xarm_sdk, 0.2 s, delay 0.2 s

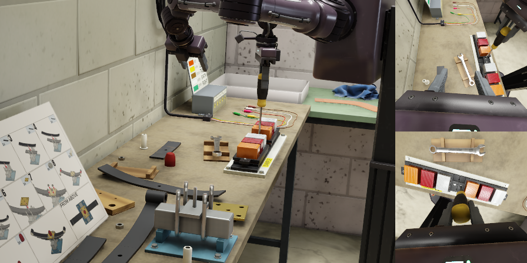R 325 -45 232, 0 -1 -100, 50 -87 1, 31. L 480 148 298, 0 -71 -71, -100 0 -1, 58. Base. Camera -347 1937 609, 40 -88 -25, -91 -42 5
right.set_servo_cartesian([324.5, -45.3, 231.6, 179.6, 0.1, 29.7])
right.set_gripper_position(236)
left.set_servo_cartesian([480.1, 147.9, 297.8, -179.5, -45.0, -90.4])
left.set_gripper_position(447)
base.move(0.0, 0.0, 0.0)

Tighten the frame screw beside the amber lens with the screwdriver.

right.set_servo_cartesian([324.2, -45.5, 227.5, 179.7, 0.1, 39.0])
right.set_gripper_position(186)
left.set_servo_cartesian([480.1, 147.9, 297.9, -179.5, -44.9, -90.4])
base.move(-0.1, 0.0, 0.0)
